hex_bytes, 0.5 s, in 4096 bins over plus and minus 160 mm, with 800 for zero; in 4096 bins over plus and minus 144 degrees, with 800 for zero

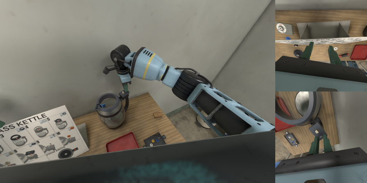R -73 398 413, 1 100 1, -35 -1 94, 15. L -547 341 153, 0 100 -1, 98 0 21, 48. Base. Camera 642, 0 72 70, 100 0 0

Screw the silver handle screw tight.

7FC7FC7FE7FF8014CEDDB80080080080080080090F800800800
